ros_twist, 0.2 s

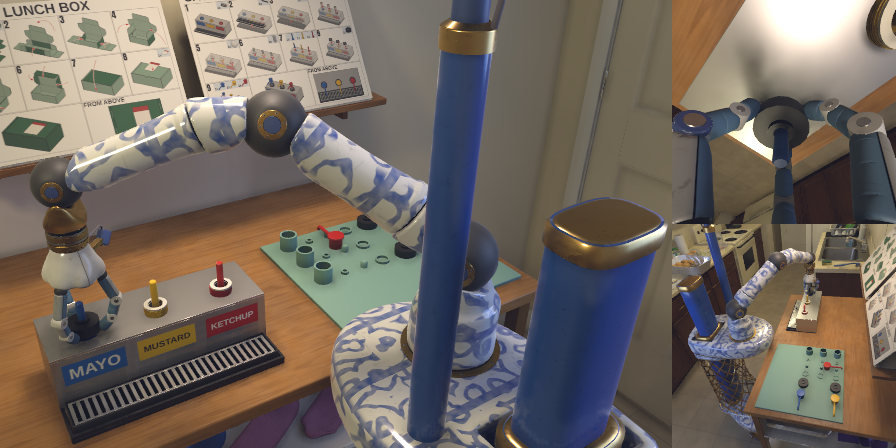R 395 490 130, -1 1 -100, -97 -24 0, 45, tips 0 -33 146, 25 15 146, -26 14 147. Base. Camera -550 630 790, 73 -49 -47, -55 -84 2

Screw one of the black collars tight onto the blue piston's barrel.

twist: {linear: {x: -0.002, y: 0.001, z: -0.001}, angular: {x: -0.04, y: 0.01, z: -2.04}}
gripper: {position: 0.031}
thumb: {thumb_x: 0.000, thumb_y: 0.000, thumb_z: 0.000}
index: {index_x: 0.000, index_y: 0.000, index_z: 0.000}
middle: {middle_x: 0.000, middle_y: 0.000, middle_z: 0.000}
cmd_vel: {linear: {x: 0.000, y: 0.000}, angular: {z: 0.00}}
